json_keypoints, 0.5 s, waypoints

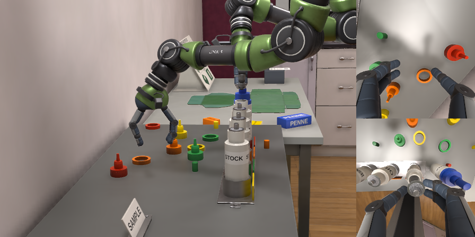R 320 -79 214, 1 -2 -100, 6 -100 2, 30, tips 0 -24 146, 12 23 147, -12 23 146. L 553 66 83, -3 1 -100, 94 33 -2, 64, tips 0 41 146, 12 -40 147, -12 -40 147. Base. Camera 273 1463 483, 15 -96 -23, -99 -14 -3
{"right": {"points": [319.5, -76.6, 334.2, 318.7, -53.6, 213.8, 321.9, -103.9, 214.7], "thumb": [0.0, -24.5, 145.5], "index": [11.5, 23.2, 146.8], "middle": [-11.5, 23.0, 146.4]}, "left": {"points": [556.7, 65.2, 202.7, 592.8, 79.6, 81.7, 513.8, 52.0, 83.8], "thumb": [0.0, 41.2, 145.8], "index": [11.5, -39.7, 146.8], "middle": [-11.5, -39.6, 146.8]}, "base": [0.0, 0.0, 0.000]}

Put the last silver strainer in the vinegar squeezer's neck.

{"right": {"points": [313.5, -74.2, 320.2, 312.2, -57.9, 200.0, 315.4, -93.4, 200.5], "thumb": [0.0, -21.6, 144.8], "index": [11.5, 21.2, 146.8], "middle": [-11.5, 21.2, 146.0]}, "left": {"points": [607.6, 21.0, 164.7, 647.7, 28.8, 44.3, 564.9, 13.1, 45.2], "thumb": [0.0, 41.4, 145.9], "index": [11.5, -40.0, 146.8], "middle": [-11.5, -40.0, 146.8]}, "base": [0.0, -0.1, 0.000]}
